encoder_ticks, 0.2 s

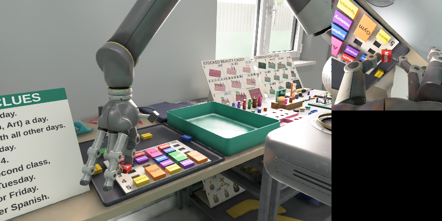R joints -32 30 10 110 -14 45 -92, 443 347 75, -2 6 -100, -55 83 6, 24, tips 0 -26 176, 30 111 167, 0 22 178, -30 114 166. Torso joints 722. Base. Camera -83 562 387, 79 -54 -29, -57 -82 -3
1686,2388,2165,3301,1883,2564,996,24,0,-26,176,30,111,167,0,22,178,-30,114,166,722,0,0,2048

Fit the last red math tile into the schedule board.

1690,2349,2095,3364,1966,2499,1174,10,0,-23,175,30,111,167,0,18,177,-30,114,166,722,0,0,2048
